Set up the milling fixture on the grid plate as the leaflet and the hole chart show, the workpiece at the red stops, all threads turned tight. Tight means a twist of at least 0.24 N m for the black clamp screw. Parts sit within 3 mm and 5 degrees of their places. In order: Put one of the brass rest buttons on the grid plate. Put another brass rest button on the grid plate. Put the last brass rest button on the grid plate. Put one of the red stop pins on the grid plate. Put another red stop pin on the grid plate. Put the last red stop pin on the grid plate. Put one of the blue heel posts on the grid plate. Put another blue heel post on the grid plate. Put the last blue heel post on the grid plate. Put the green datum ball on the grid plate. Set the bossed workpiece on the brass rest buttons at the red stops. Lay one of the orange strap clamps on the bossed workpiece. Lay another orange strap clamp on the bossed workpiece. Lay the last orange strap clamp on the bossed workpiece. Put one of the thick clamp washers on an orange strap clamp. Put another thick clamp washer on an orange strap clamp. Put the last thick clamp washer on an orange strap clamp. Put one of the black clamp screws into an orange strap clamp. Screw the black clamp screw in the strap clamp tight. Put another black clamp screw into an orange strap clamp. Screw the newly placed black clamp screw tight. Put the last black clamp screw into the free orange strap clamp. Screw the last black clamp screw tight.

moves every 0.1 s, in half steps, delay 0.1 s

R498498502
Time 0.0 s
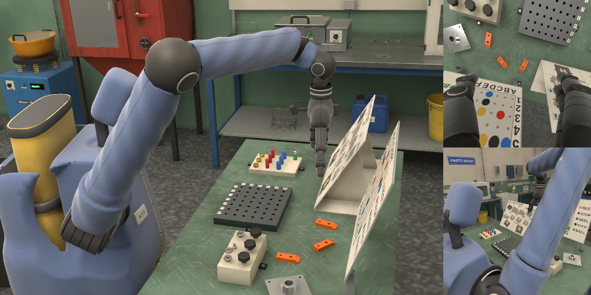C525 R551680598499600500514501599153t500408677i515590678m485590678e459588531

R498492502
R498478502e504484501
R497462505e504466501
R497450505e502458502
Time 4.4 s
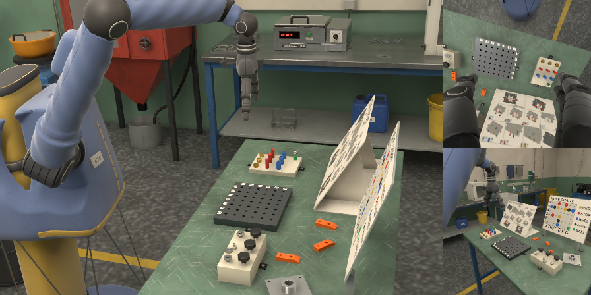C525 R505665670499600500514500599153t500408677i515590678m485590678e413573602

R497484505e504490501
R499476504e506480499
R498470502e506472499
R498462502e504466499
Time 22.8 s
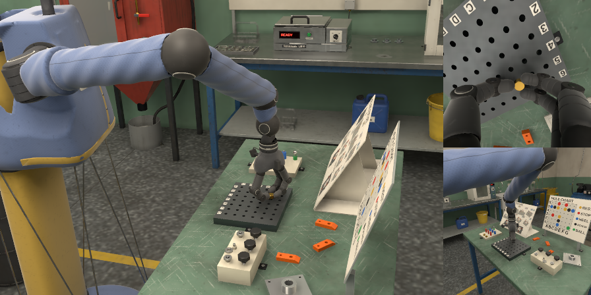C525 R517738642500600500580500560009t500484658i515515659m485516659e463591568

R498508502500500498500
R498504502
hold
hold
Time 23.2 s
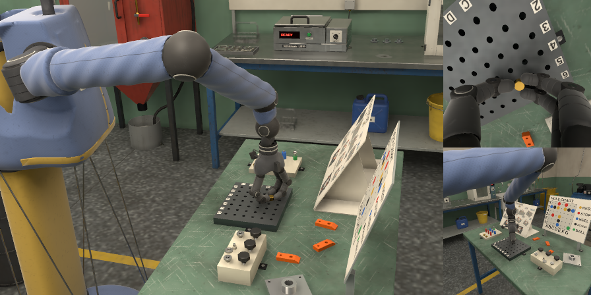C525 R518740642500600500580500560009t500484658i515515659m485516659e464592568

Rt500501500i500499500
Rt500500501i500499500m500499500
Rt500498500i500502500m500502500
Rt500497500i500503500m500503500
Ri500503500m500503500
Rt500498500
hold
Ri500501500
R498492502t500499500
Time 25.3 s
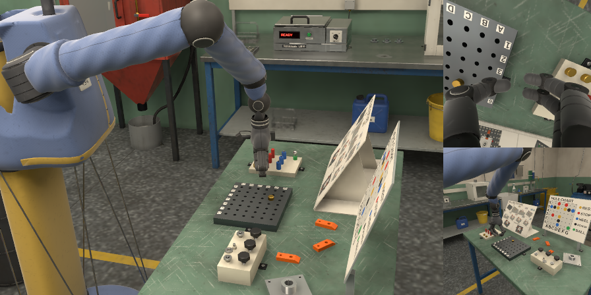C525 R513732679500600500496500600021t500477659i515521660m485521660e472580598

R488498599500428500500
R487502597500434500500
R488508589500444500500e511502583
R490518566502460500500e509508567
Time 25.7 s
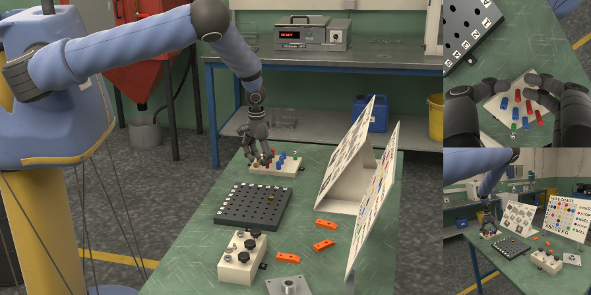C525 R511733700500600500446500584021t500477659i515521660m485521660e476581616

R496524535502478500500e508518535
R498522511
R498510500502498500500
R498500500
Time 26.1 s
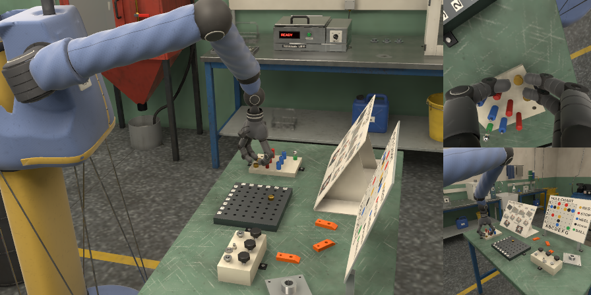C525 R510738707499600500434499575021t500477659i515521660m485521660e478583626

hold
hold
hold
hold
hold
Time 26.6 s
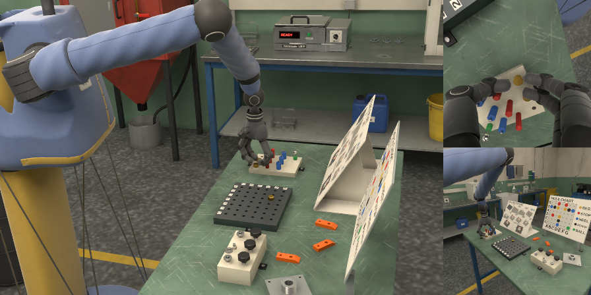C525 R510737707499600501434499575021t500477659i515521660m485521660e478583625

hold
R498508500498500500500
R498516500496500501500t500501500i500499500m500499500
R498518500t500503499i500498499m500498499
R498512502t500501500i500499500m500499500
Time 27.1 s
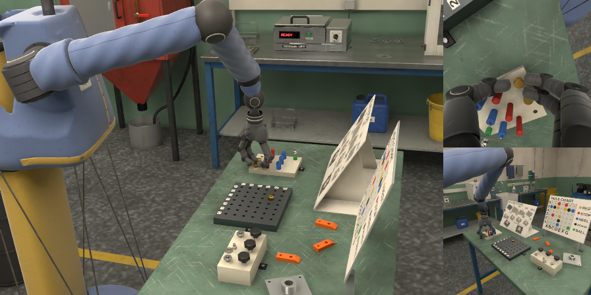C525 R510740706499600499434500575020t500478658i515520660m485520660e479585627

R498506502m500499500
hold
hold
Rt500505500i500495500m500495500
hold
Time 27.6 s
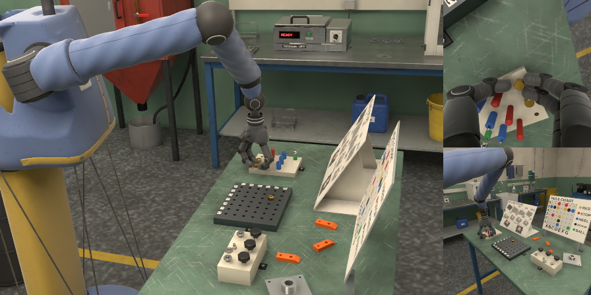C525 R510741706499600499434500575019t500479659i515520660m485520660e479586627

Ri500495500m500495500
Rt500501500i500495500m500495500
Rt500499499i500499499m500500499
R498500500t500501499i500499499m500499499
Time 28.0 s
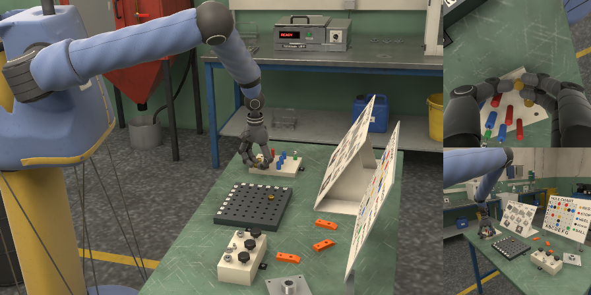C525 R510741706499600499434500575010t500483659i515515661m485515660e479586627

Rt500503498
Ri500498499m500498499
Rt500503499
Ri500497499
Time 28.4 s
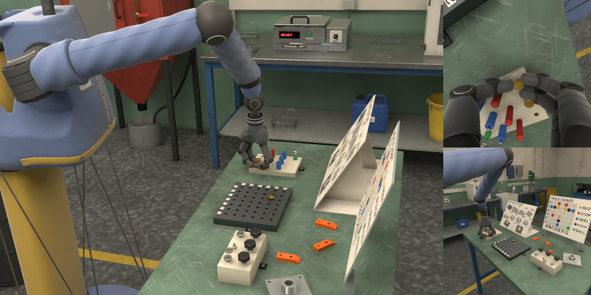C525 R510741706499600499434500575010t500483658i515515660m485515660e479586627

hold
Rm500497499
hold
R498494502
R496484503500500502500
R496474503
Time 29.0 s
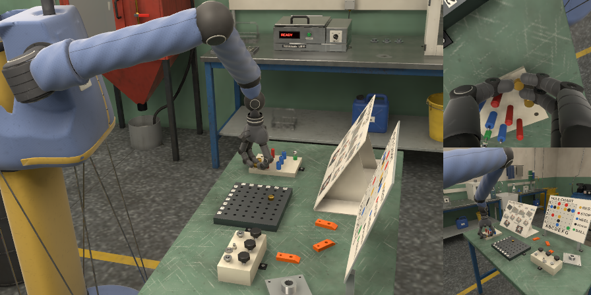C525 R510740706498600499434499575009t500483658i515514660m485514660e479586626

R498470502
R499464492
R500452476e489464480
R502454451
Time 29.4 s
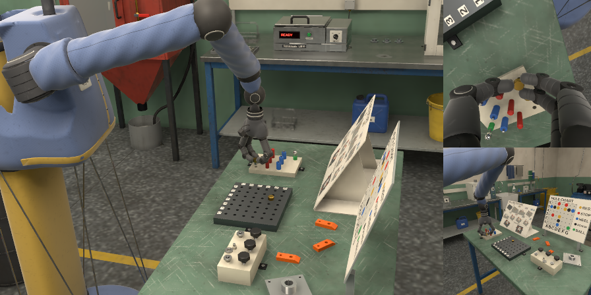C525 R510734705498600500434499575009t500483658i515514660m485514660e478582624

R502470427
R503486408e488504411
R504496400500500500500e488522399
R504500400
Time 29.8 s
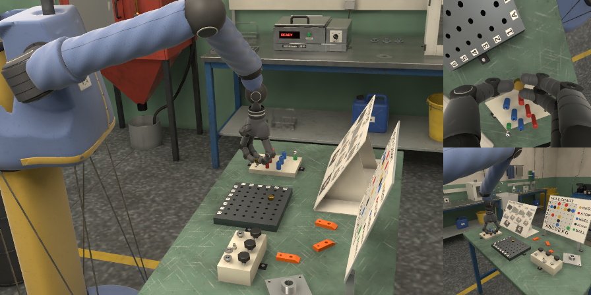C525 R511729688498600500434499575009t500483658i515514660m485514660e474576610

R504498402e481522408
R503496404e478530404
R502496402
R505496404
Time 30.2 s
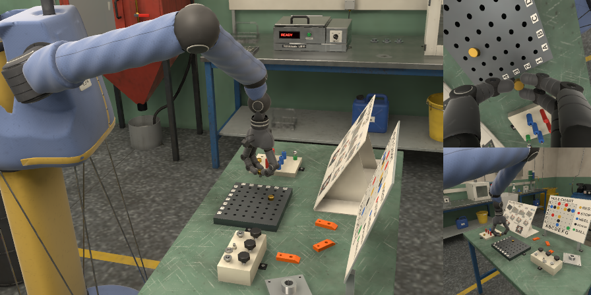C525 R512729663499600500434499575009t500483658i515514660m485514660e468581584

R505498404500500498500e469518420
R504498402e463530409
R502498400
R501502407
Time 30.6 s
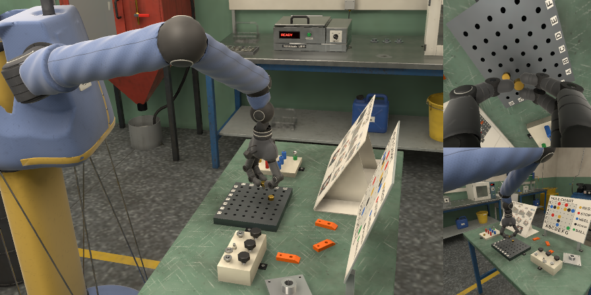C525 R513729644499600501434499575009t500483658i515514660m485514660e462584569

R503508418e470532438
R503516443e480548449
R499526472
R499522492
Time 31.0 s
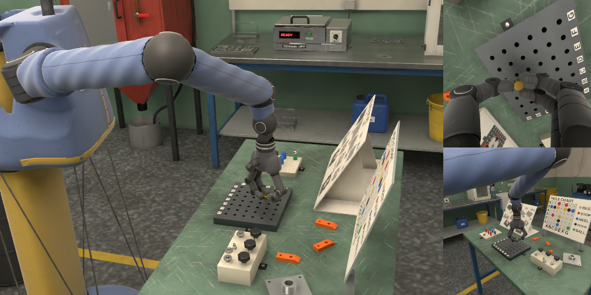C525 R514732628499600501434499575009t500483658i515514660m485514660e455590555

hold
hold
hold
hold
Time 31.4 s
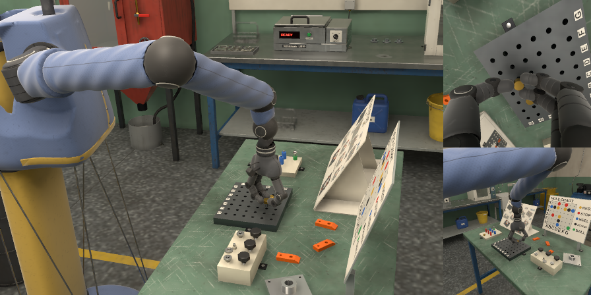C525 R514734627499600500434499575009t500483658i515514660m485514660e455592555

hold
hold
hold
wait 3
R499500504
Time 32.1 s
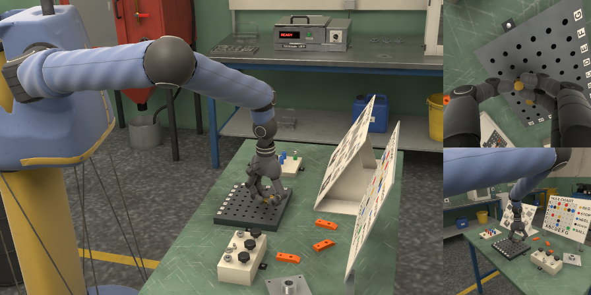C525 R514734627499600500434499575009t500483658i515514660m485514660e455592555

R499504504
R499506504
R499508504
R498508502
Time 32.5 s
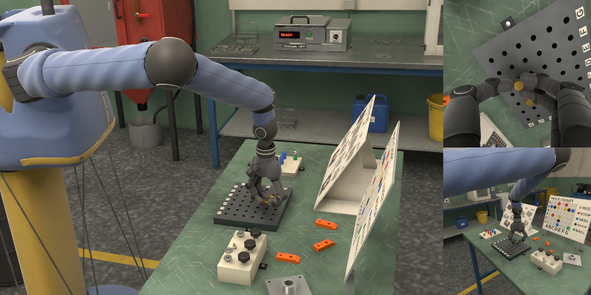C525 R514736628499600500434499575009t500483658i515514660m485514660e455593555

R498508502
R498508502
R498510502
R498508502
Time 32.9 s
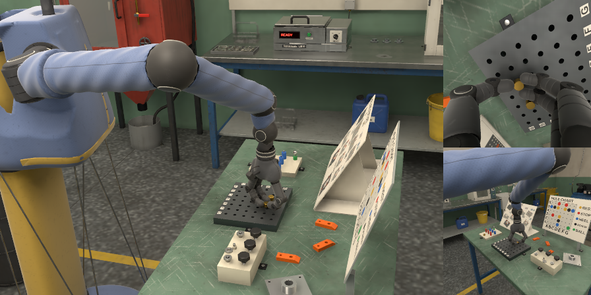C525 R514738628499600500434499575009t500483658i515514660m485514660e456595555

R498508502
R498504502
R498500502
hold
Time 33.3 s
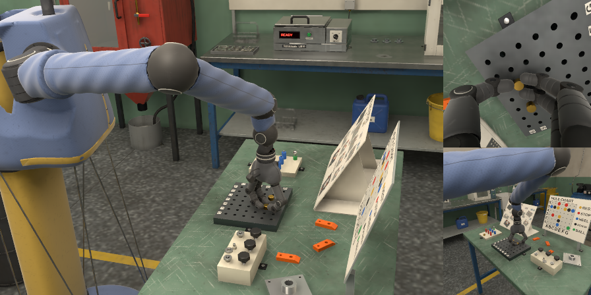C525 R514740628499600500434499575009t500483658i515514660m485514660e456596555

hold
Rt500501500i500499500m500499500
Rt500501500i500499500m500499500
Rt500498500i500502500m500502500
Rt500497500i500503500m500503500
Rt500496500i500504500m500504500
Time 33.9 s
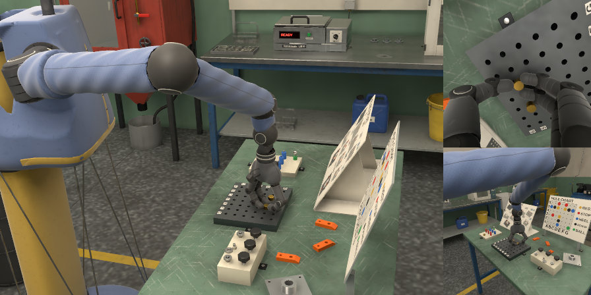C525 R514740628499600500434499575011t500482658i515515660m485515660e456596555

hold
Ri500503500
Rm500502500
R498492502t500499500
R498482502
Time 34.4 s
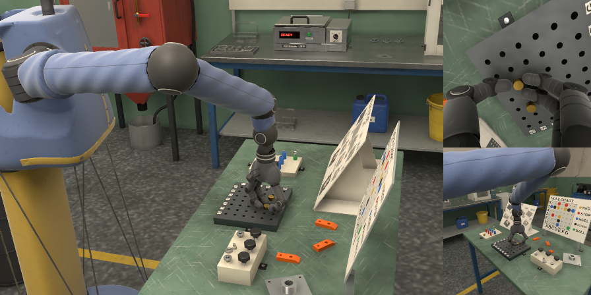C525 R514740628499600500434499575017t500479658i515519659m485518659e456596555

R499468506498502498500t500500501
R499456516498506498500
R497456541500510500500t500499500i500502500m500502500e509480521
R497468569500516502500t500499500e525490541
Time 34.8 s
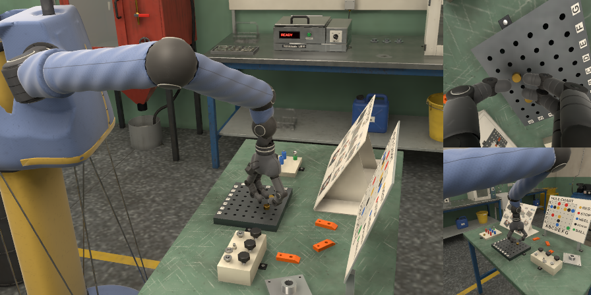C525 R514732632500600500437500578019t500478659i515520660m485520660e456591557

R499482593500520500500e538506559
R499492606500522500500e540514562
R497498604500524500500e541518568
R495498604500526500500e539520567
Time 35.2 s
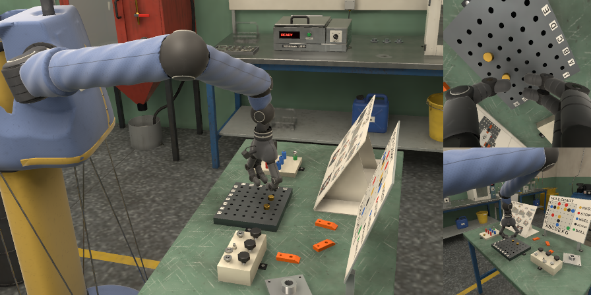C525 R514730650500600500449500586021t500478659i515521660m485521660e462592567

R495498606500528500500e540524574
R497498606500528500500e539524577
R497500606500528500500e535522575
R497498606500528500500e531520576
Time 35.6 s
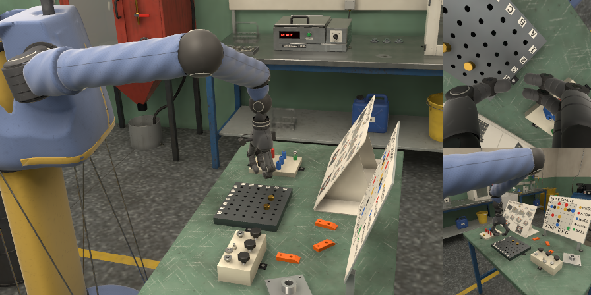C525 R514730672499600499468500595021t500478659i515521660m485521660e471595583

R497498606500526500500e529524578
R495498606502526500500e527526579
R495500606502526500500e523522581
R497500604500524498500
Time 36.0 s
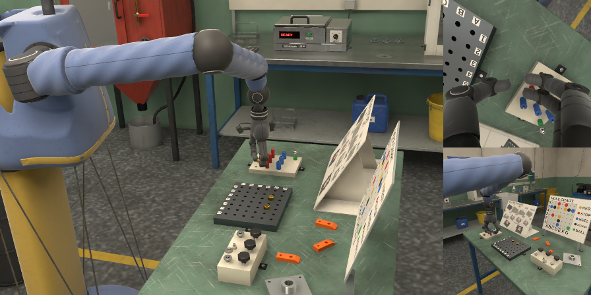C525 R513730696499600500489500599021t500478659i515521660m485521660e477599601

R498506598500520498500
R498516587500518500500
R497528559500514500500
R497532529
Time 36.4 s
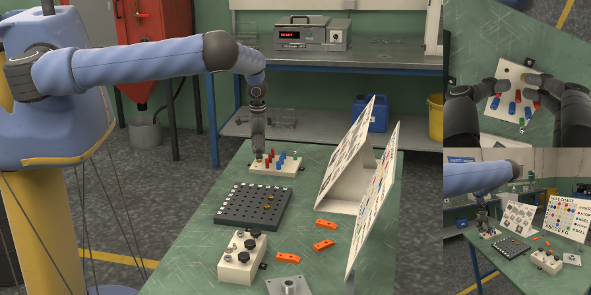C525 R513733715499600499504501600021t500478659i515521660m485521660e481605619

R497524507502502498500
R498510500
hold
hold
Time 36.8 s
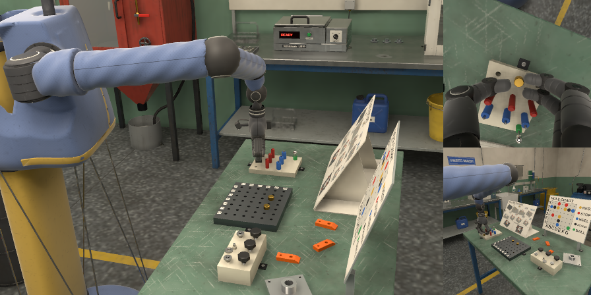C525 R513738717500600500506500600021t500478659i515521660m485521660e482609622

hold
hold
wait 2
R500506502500500502500
R500514502t500501500
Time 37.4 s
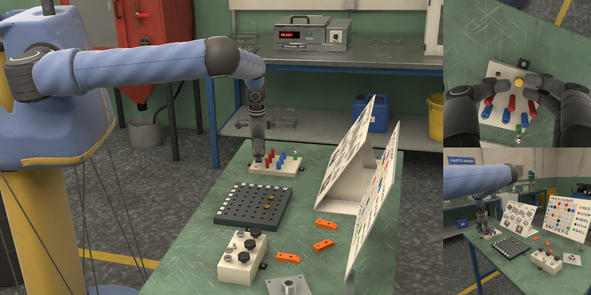C525 R513738717499600500506500600021t500478659i515521660m485521660e482610622

R500518502t500503499i500499500m500499500
R500512502502502500500t500501500e501508504
R498506502t500501500e500504502
Rt500502499i500498499m500498499e500502500
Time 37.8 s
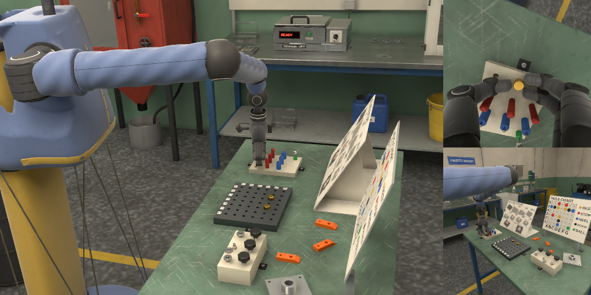C525 R513741717498600501507499600019t500480658i515520660m485520660e482611622

hold
Rt500502499
Ri500499500m500499500
Rt500501500
Rt500501500i500499500m500499500
Rm500499500
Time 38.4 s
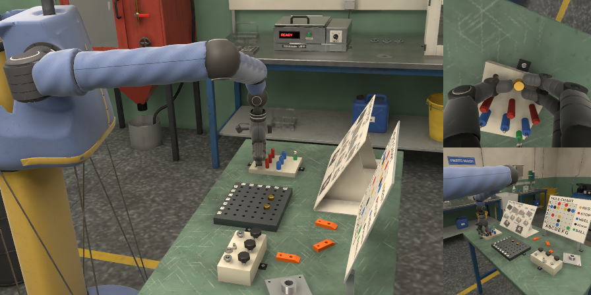C525 R513742717499600501507499600014t500482657i515518659m485518659e482611622

Rt500501500i500499500
Rt500501500i500499500m500499500
Rt500501500
Rt500501500i500499500m500499500
hold
Rt500501500i500499500m500499500
Rt500502500
Ri500499500m500499500
hold
Ri500498500m500499500
R498496502
R498488502m500498500
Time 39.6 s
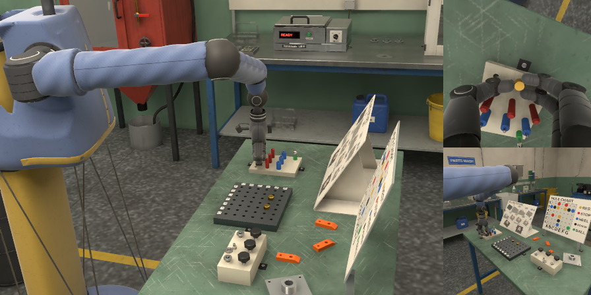C525 R513741717499600501507499600010t500484658i515516659m485516659e482611622

R498476502498498500500
R498468500m500499500
R497462496
R494454473
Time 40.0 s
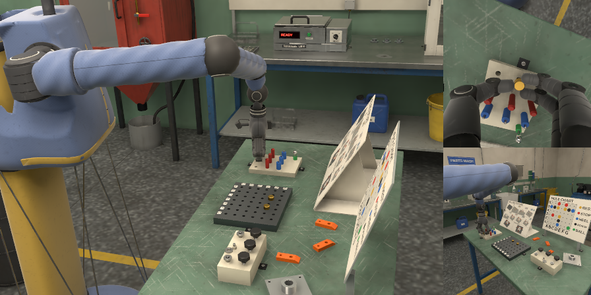C525 R513736717499600500506500600010t500484658i515516659m485516659e482608622

R489452447
R487466419m500499500
R484484399500500500500t500502499e481486406
R483496393e476488405
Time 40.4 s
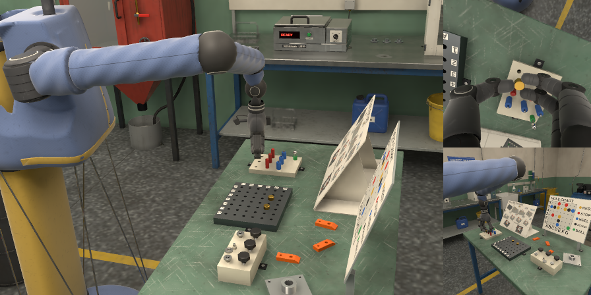C525 R511729703499600500506500600010t500484658i515516659m485516659e480603610

R483498393i500498499m500498499e472490403
R483498393t500502499e471498407
R483496393e467498408
R483496393e461494407
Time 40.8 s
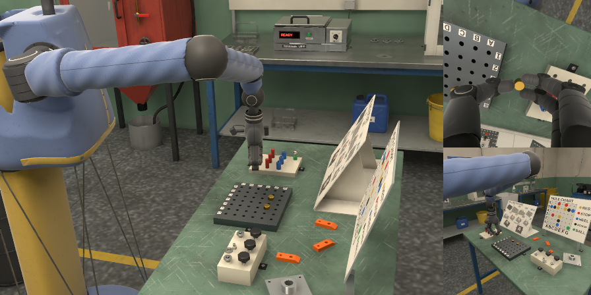C525 R507728676499600501506499600010t500484658i515516659m485516659e472599583

R483498393498500500500e460496413
R483496393e455496412
R483498395e451496413
R484504401e453502423
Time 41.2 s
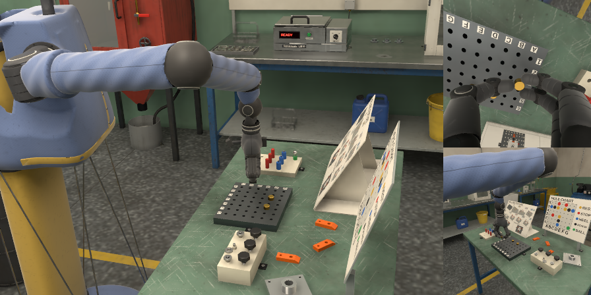C525 R504728655499600500506500600010t500484658i515516659m485516659e464598568

R486510415e459508434
R491520447e478516463
R495526479e494518487
R498518498
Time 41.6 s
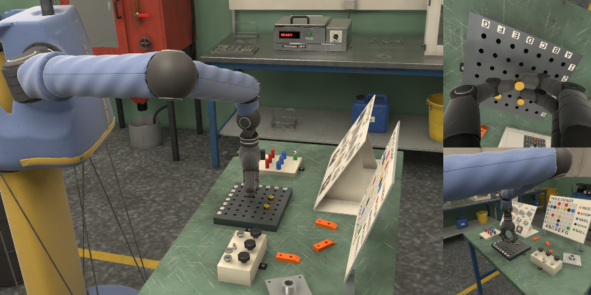C525 R502732640499600500506500600010t500484658i515516659m485516659e456599554

R498504502
hold
hold
hold
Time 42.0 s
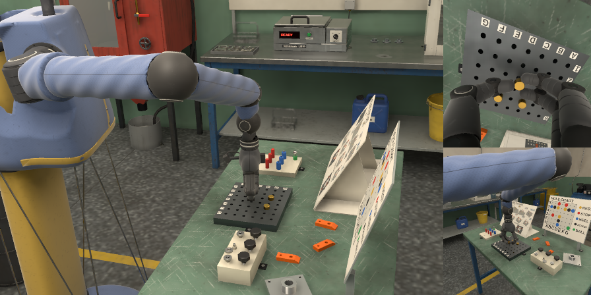C525 R502734639499600500506500600010t500484658i515516659m485516659e456600554

hold
hold
hold
hold
R498498502
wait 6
R498500502
R498504502
